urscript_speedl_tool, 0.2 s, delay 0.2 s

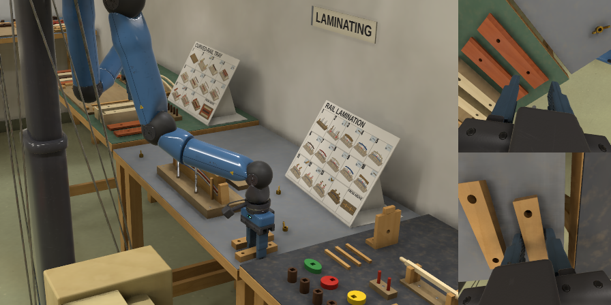R 83 919 1639, 0 100 0, 53 0 -85, 34. L -356 738 2522, 4 99 9, -40 10 -91, 44. Base. Camera 935, 0 36 93, 100 -1 0

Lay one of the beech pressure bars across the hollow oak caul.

speedl(in_tool([-0.001, -0.003, -0.018, 0.00, 0.00, 0.00]), a=5) # right
rq_move(252) # right
speedl(in_tool([0.000, 0.000, 0.000, 0.00, 0.00, 0.00]), a=5) # left
rq_move(135) # left
set_base([0.000, 0.000, 0.00])
